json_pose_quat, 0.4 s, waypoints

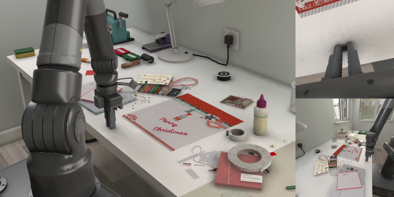R 402 271 12, 0 0 -100, -17 -99 0, 12. Camera -360 -784 702, 60 68 -42, 73 -68 -5
{"arm": {"position": [0.402, 0.271, 0.012], "rotation": [0.000, 0.996, -0.084, 0.000], "gripper": 0.012}}

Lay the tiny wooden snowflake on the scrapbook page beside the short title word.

{"arm": {"position": [0.402, 0.271, 0.016], "rotation": [0.000, 0.996, -0.084, 0.001], "gripper": 0.009}}
